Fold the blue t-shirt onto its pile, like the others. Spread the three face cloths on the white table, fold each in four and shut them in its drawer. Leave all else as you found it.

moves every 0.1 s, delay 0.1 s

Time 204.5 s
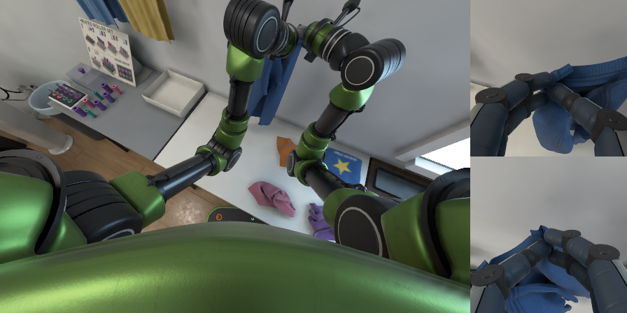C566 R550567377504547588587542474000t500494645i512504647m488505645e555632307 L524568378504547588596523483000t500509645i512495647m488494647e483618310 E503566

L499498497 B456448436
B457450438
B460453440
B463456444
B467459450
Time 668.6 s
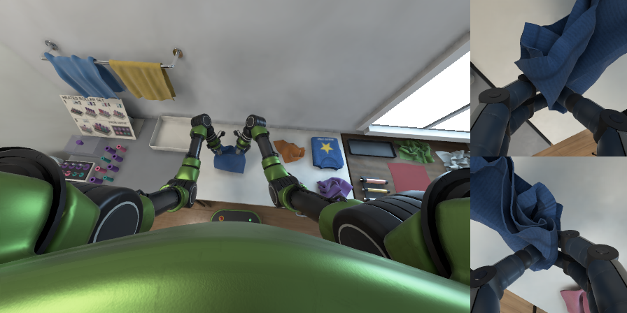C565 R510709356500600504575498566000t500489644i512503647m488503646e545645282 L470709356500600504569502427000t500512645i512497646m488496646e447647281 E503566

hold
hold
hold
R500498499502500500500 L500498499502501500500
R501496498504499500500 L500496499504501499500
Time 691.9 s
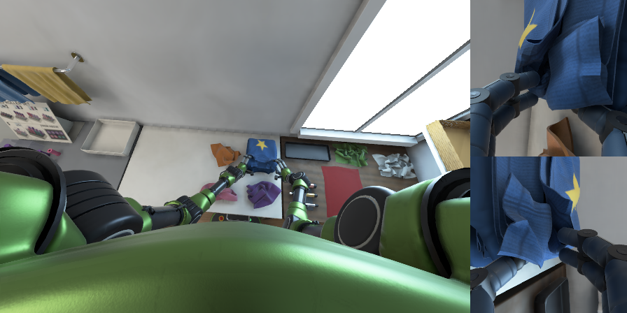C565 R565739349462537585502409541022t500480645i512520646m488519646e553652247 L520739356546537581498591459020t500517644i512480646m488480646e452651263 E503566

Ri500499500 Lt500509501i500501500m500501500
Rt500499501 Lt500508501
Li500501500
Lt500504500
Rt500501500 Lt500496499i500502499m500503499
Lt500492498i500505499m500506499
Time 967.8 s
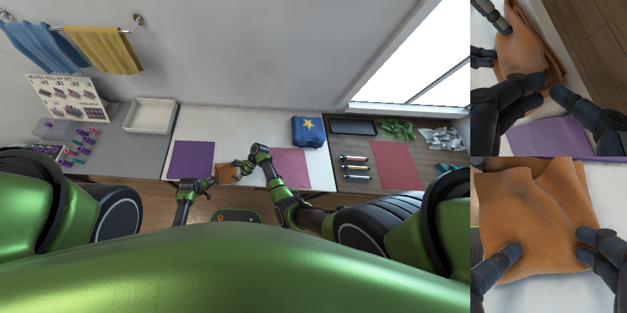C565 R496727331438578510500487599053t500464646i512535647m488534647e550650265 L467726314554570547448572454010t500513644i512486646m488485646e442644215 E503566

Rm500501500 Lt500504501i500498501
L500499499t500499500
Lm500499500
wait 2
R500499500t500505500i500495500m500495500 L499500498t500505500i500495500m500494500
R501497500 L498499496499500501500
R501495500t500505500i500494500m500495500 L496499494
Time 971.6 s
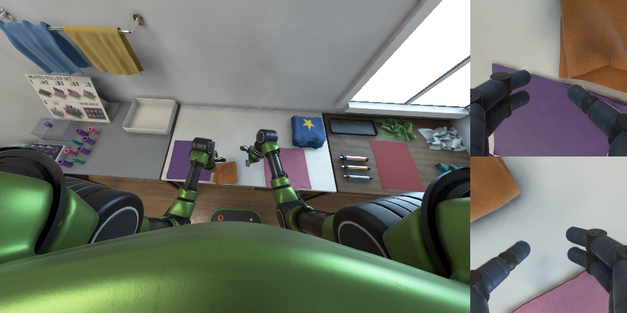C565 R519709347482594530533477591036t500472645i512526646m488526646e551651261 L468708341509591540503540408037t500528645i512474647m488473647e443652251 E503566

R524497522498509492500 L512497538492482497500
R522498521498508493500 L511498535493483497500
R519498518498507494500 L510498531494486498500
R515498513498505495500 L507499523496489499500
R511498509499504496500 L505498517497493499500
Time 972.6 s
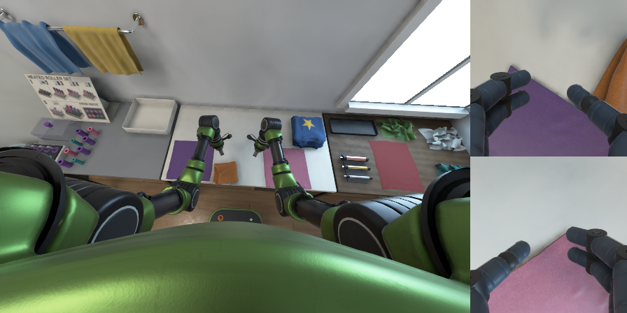C565 R533708360502596528545475586036t500472645i512526646m488526646e550648273 L475708362501596527536525410037t500528645i512474647m488473647e449648278 E503566

B501506500
B503516500
R498499499 B505527500
B507537500
B509547500
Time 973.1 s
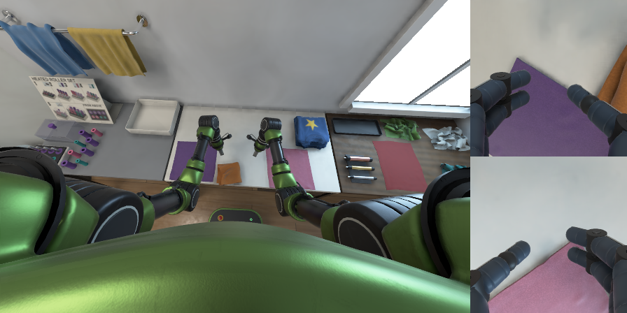C565 R531708360501596528545475586036t500472645i512526646m488526646e550648274 L473707363501596527536525410037t500528645i512474647m488473647e449648278 E503566

B511554499
B512558499
B512561500
B512562500
B512562499
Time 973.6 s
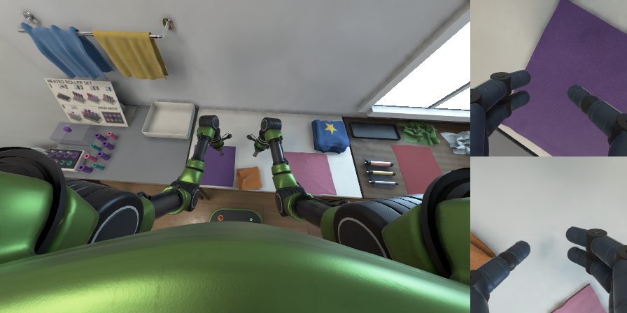C565 R533708359501596528545475586036t500472645i512526646m488526646e554648272 L475708362501596527536525410037t500528645i512474647m488473647e453648277 E503566

B511559500
B510553500
B509546500
B507538500
B505528500
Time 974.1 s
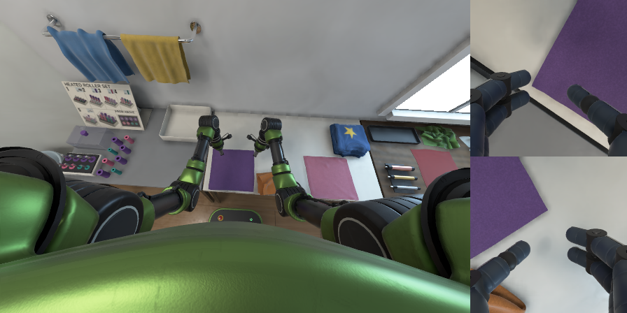C565 R534708359502596528545475586036t500472645i512526646m488526646e554648272 L476708362502596527536525410037t500528645i512474647m488473647e453648277 E503566

B504517500
hold
hold
hold
hold
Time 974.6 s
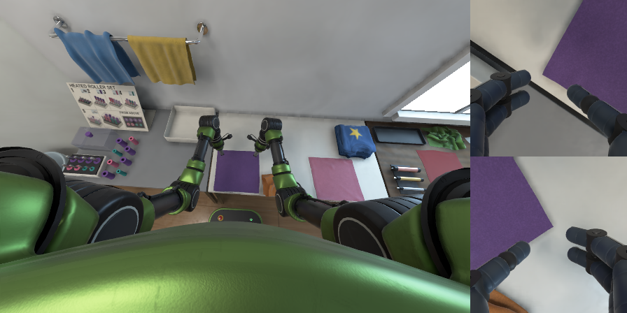C565 R533708359502596528545475586036t500472645i512526646m488526646e551648273 L475708362501596527536525410037t500528645i512474647m488473647e449648278 E503566

hold
hold
hold
hold
hold
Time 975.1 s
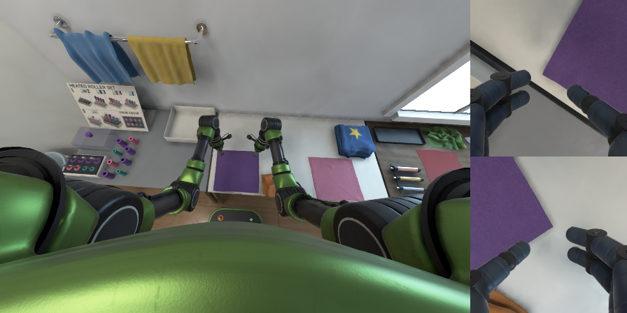C565 R533708359502596528545475586036t500472645i512526646m488526646e551648273 L475708362501596527536525410037t500528645i512474647m488473647e450648278 E503566

hold
R500502499 L500502499
R500509499e500509502 L500509499e500509502
R500516499e500518502 L499517499e500518502
R500520499e500523501 L500520499e500523501
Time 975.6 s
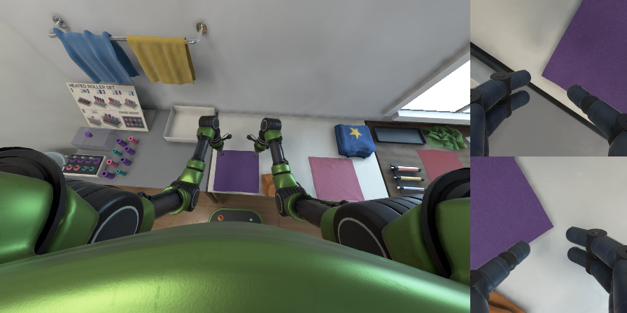C565 R533708360501596528545475586036t500472645i512526646m488526646e550647273 L475708363501596527536525410037t500528645i512474647m488473647e449647279 E503566

R500516500e500518501 L500516499e500518501
R500509499
hold
hold
L500500499
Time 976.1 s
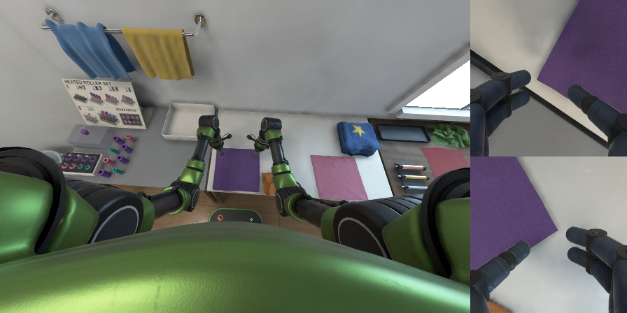C565 R533708359501596528545475586036t500472645i512526646m488526646e550648273 L475707362501596527536525410037t500528645i512474647m488473647e449648278 E503566

hold
hold
R500501501499500500500 L500502500499500500500
R500504501497499500500 L499504501497500500500
R499508502494499501500 L499508502494501500500
R499512503492499501500 L499511503493501500500
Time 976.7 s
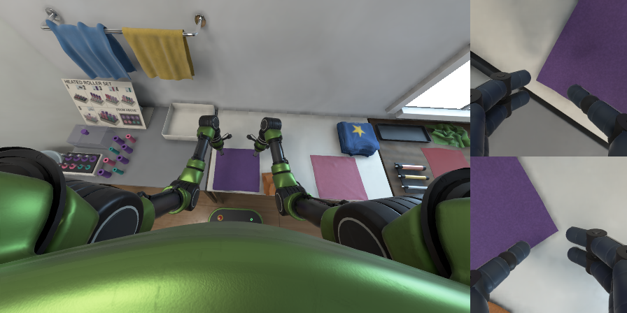C565 R533708360501597526545476586036t500472645i512526646m488526646e550648275 L475708363501597526536524410037t500528645i512474647m488473647e449648280 E503566

R499514505491499501500 L499514504491501500500
R500514505491498501500 L499515504491501500500
R500514505491498501500 L499515505490502500500
R499514504491498501500 L499514504491502499500
R499515504491498501500 L499514504491501499500
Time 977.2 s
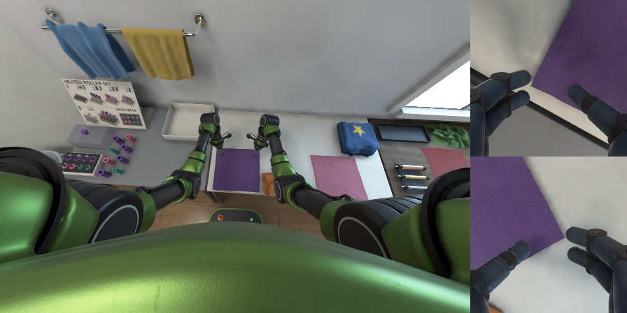C565 R532715361499599513543489590036t500472645i512526646m488526646e549644285 L474715364502599512534511407037t500528645i512474647m488473647e451644290 E503566

R499515504490498501500 L498514504491501500500
R499514505490498501500 L498514505491501500500
R499512504491499501500 L499513504491501500500
R500510503493499501500 L499511502493501500500
R500507501495499501500 L500507501495501500500
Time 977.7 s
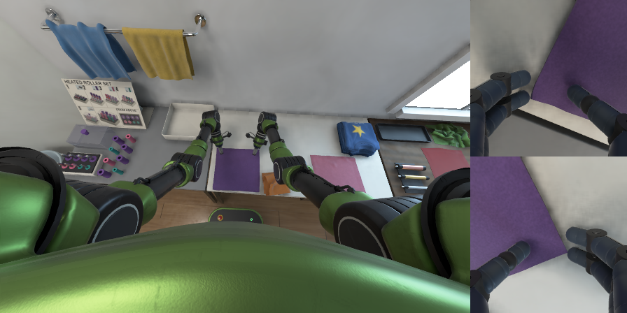C565 R532722364498600497541503591036t500472645i512526646m488526646e548634301 L474722366503600497533497405037t500528645i512474647m488473647e453635305 E503566

L500503499497501500500
hold
Ri500501501m500501501
Ri500501501 Li500498501
Ri500502501
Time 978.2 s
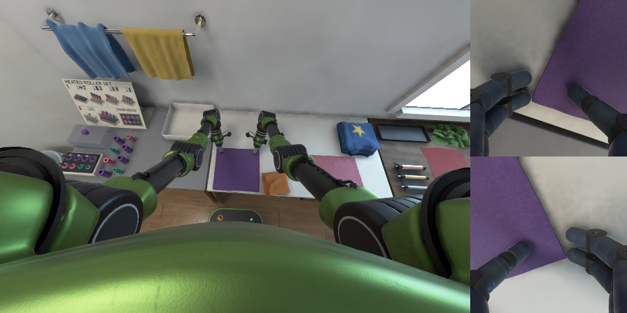C565 R532723365497600493540507591036t500472645i512525646m488525646e548629309 L473723368502600493532493405036t500528645i512475646m488475646e454630312 E503566

Rt500504500i500497501m500497501 Lt500496500i500503501m500503501
Rt500505500i500496501m500496501 Lt500495500i500504501m500504501
Rt500505500i500496500 Lt500495500
Rt500505500i500495500m500495500 Lt500495500i500505500m500505500
Rt500505500i500495500m500495500 Lt500495500i500505500m500505500
Rt500505500i500495500m500495500 Lt500495500i500505500m500505500
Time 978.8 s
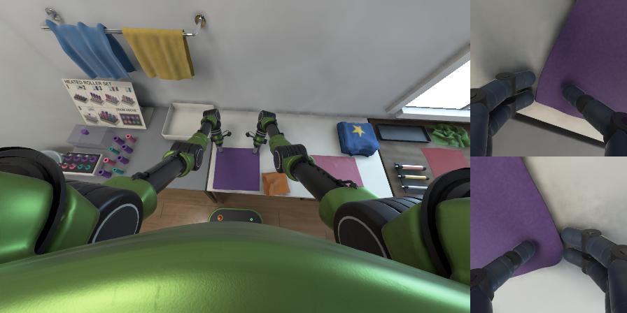C565 R532723365497600494540507591026t500478646i512520647m488521646e548629308 L473723368502600493532493405025t500522646i512479646m488479646e454630312 E503566

Rt500505500i500495500m500495500 Lt500495500i500504500m500504500
Rt500506500i500495500m500496500 Lt500495500i500504501m500504501
Ri500496500m500496500 Lt500495500i500504501m500504501
Rt500506499i500496500m500496500 Lt500494499i500504500m500504500
Rt500506499i500496500m500496500 Lt500494500i500505500m500505500
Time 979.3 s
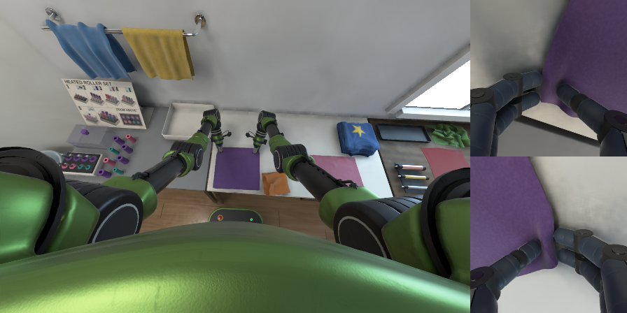C565 R532724365497600493540508591013t500484646i512514646m488515646e548629309 L474723368502600493532493405014t500516646i512486647m488485647e454630312 E503566

Ri500496500m500496500 Lt500494500i500505500m500505500
Rt500505500i500496500m500496500 L499502497t500495500i500505500m500504500
Rt500499500i500495500m500496500 Lt500500499i500505500m500505500
Rt500499500i500495500m500496500 Li500505500m500505500
Ri500495500m500495500 Li500505500m500505500
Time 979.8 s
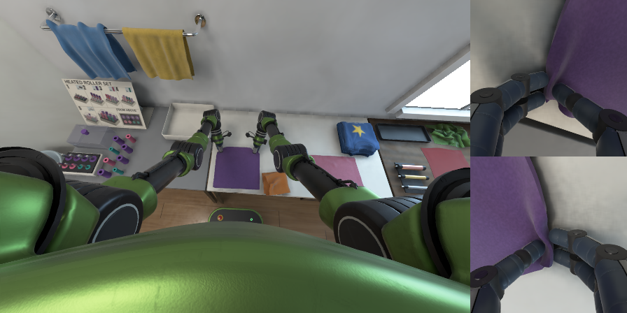C565 R531724365496600493540508591005t500487646i512508647m488510647e548628309 L474723367503600492532492405004t500513646i512492647m488491647e454630312 E503566

Ri500495500m500495500 Li500505500m500505500
Ri500494500m500495500 Li500505500m500505500
Rm500494500 Lt500499500i500505500m500505500
Ri500495499m500494499 Lt500496498i500504498m500503498
Rt500507497i500494497m500495497 Lt500485494i500511495m500510495
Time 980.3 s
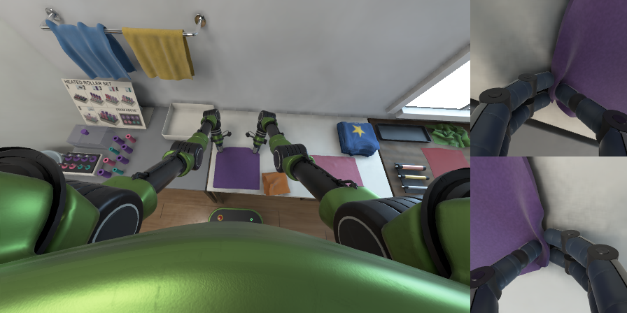C565 R532723365496600493540508591003t500484646i512504648m488505648e548628309 L474723367503600493532492405001t500515646i512497647m488496647e454630312 E503566

Rt500517492i500487493m500488493 Lt500476488i500517490m500517490
Rt500526487i500481489m500482490 Lt500474487i500519489m500519490
Rt500527486i500479488m500481489
Rm500481490
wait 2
R501500498501500499500 L499500497501500500500
R501498498502500499500 L499498497502500500500
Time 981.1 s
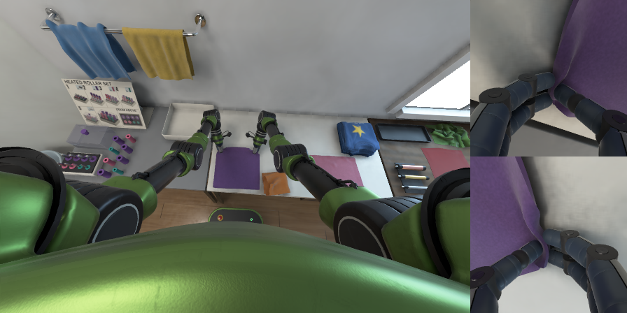C565 R532724364496600493540508591000t500486645i512503647m488504646e548629308 L474724367503600492532492405000t500513645i512498646m488497646e454630312 E503566

R501496497503499499500 L499496497503501500500
R501494497505499499500 L500494497505501501500
R500492496506499499500 L500492496506502501500
R500490495507499499500 L500490495507502500500
R500488494507498499500 L500488495508502500500
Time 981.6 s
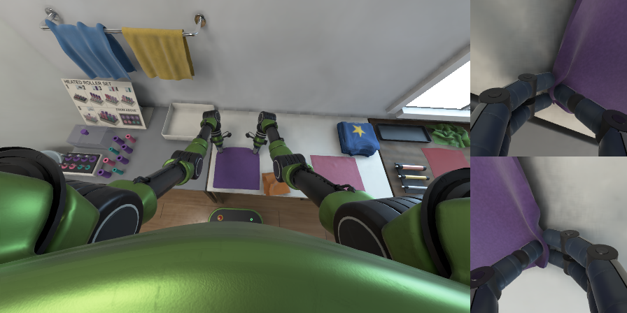C565 R532722364498600499539502592000t500486645i512503647m488504646e548634301 L473721366502600499530498405000t500513645i512498646m488497646e453635304 E503566

R500487493508498499500 L499487494509502500500
R499486492510498499500 L499486493510502500500
R499485491511497500500 L499486491510502500500
R500485489511497500500 L500485489510503499500
R500485488511497501500 L500485487511503499500
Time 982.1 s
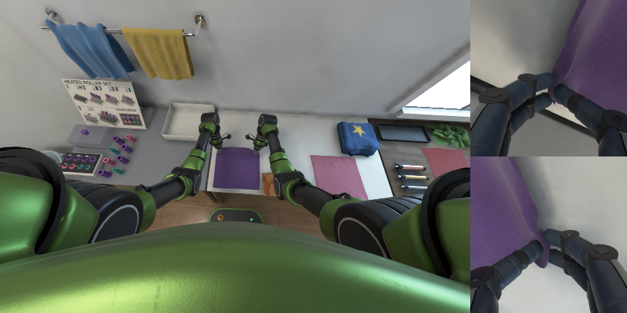C565 R531715361498599514535488593000t500486645i512503647m488504646e549643287 L473716364503599513527512404000t500513645i512497647m488497646e451643291 E503566

R500485486511497501500 L499485486511503498500i500520489
R500485484511497501500 L499485484511503498500
R500485481511497501500 L499485482511503498500
R499486480510497501500 L499486480511504498500
R499487479511496501500 L498488479510504498500
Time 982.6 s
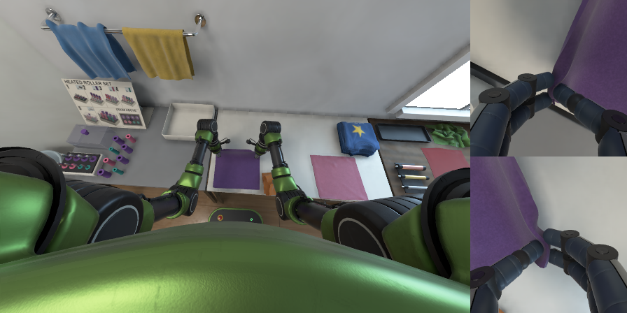C565 R531709355496595530531473591000t500486645i512503647m488504646e551649270 L473709358507595530523528407000t500513645i512497647m488497646e448649275 E503566

R499490479511496501500 L498490479510504498500
R500492478511496501500 L498492478510504498500
R500493477510496500500 L499493477511504499500
R499494476510495500500t500525487 L499494476511505499500
R499495474510495499500 L498495474510505500500
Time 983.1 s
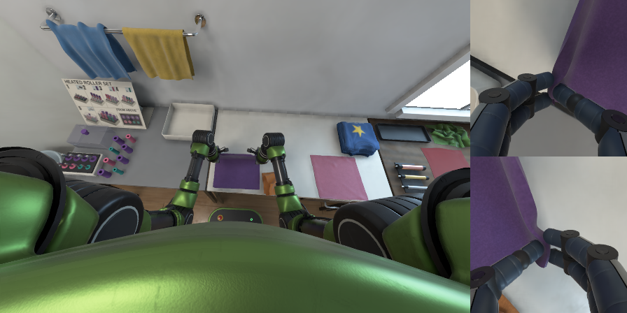C565 R531704346492589545526458587000t500487645i512503647m488504647e553652253 L473704349512589544518542411000t500512645i512497647m488497646e444652257 E503566

R499497473510495499500 L498496473510505500500
R499498472510494499500 L498497473510505500500
R499498473510494499500 L498499473510506500500
R499500473510495499500 L498500473510506500500
R499504473510495499500 L499504472510505500500
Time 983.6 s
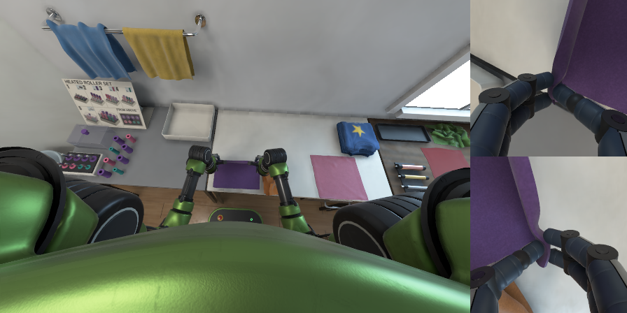C565 R530703335489581558518444581000t500487644i512503647m488504647e556651234 L472703337516581556510556417000t500512645i512497647m488497646e440651239 E503566

R500507473511495499500 L499507472511505500500
R500510472511494499500 L498511473511505500500
R499512472510494499500 L498513473511505501500
R499514473510495498500 L498514473510505501500
R499515475509496498500 L498514474509505501500
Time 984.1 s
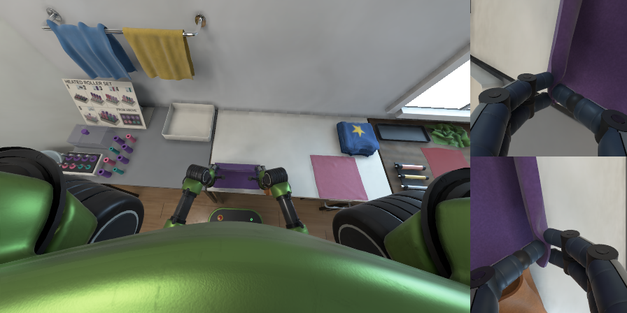C565 R530707323485571569510432572000t500488644i512504647m488504646e562646217 L471707326520571568504569427000t500512644i512497647m488497646e433646221 E503566

R500516477508496498500 L498515477508505501500
R500516479507496498500 L498515479508504501500
R500515481507497498500 L499515482507503501500
R500513484506498499500 L499513484506502501500
R499511486505498499500 L499512486505501501500
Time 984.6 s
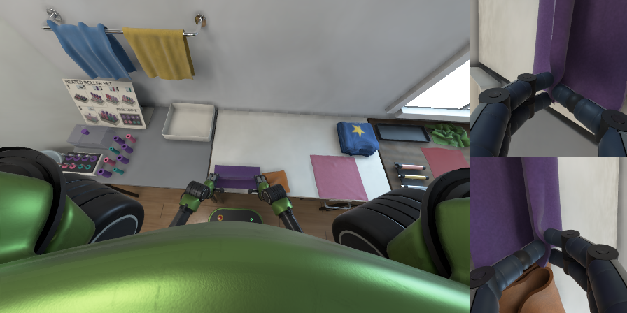C565 R529714314483562576504423564000t500488644i512504647m488504646e570641207 L471714316524562574498577436000t500512644i512497647m488497646e426640211 E503566

R500509489505499500500 L499509489505501500500
R499507491 L499508492
R500506494503500500500 L499506494503500500500
R500503497
hold
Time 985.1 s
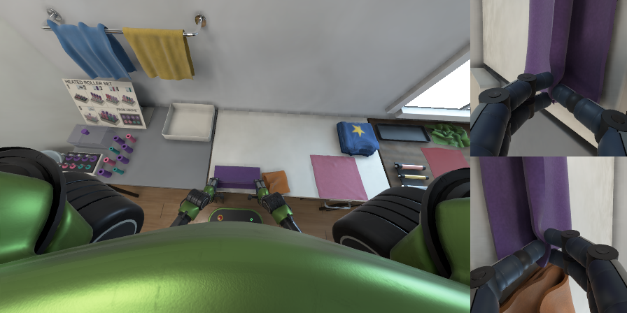C565 R529717310483558580503419559000t500488644i512504647m488504646e576638205 L471717312524558578498581441000t500512644i512497647m488497646e420638209 E503566

hold
Rt500523488i500479488 Lt500477488i500520489m500518490
Rt500516492i500487492m500489493 Lt500485493i500512493m500510494
Rt500502498i500504497m500505498 Lt500499498i500495497m500494498
Rt500491501i500515499m500516500 Lt500509501i500484499m500484500
R500500500t500489502i500516499m500516500 L500500500t500511502i500483500m500483501
Rt500488502i500514500m500514501 Lt500511502i500486501m500486501
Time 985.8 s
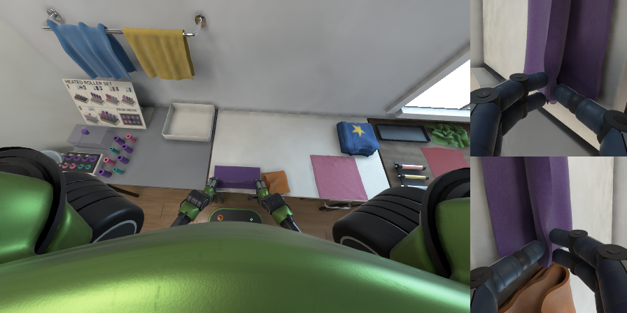C565 R529717309483557580503419559011t500484644i512512646m488513646e576638205 L471717312524557578497581441011t500516644i512488646m488487646e419637209 E503566

Rt500495501i500506501m500506501 Lt500505501i500494501m500494501
Rt500499501m500501501 Lt500501500m500499500
R500500500t500501500m500499500
Ri500499500 Li500501500
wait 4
R500500501 L500500501
hold
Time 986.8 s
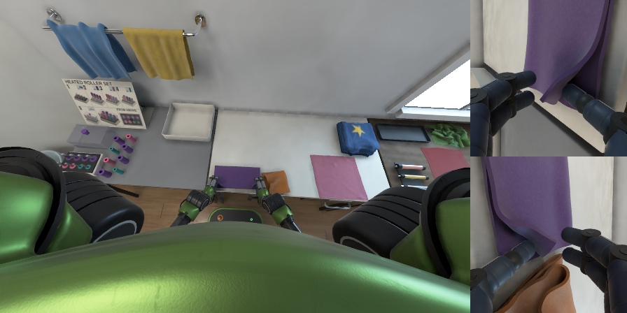C565 R529717309482557580503419559026t500478645i512521647m488521646e576638205 L471717312524557578497581441026t500522646i512479647m488479647e419637209 E503566

hold
hold
R500500497499500500500 L500500497499500500500
R500500494498500500500 L499500494498500500500
R500500489496501500500 L498499489496500500500
R500499486495501500500 L498499486495499501500
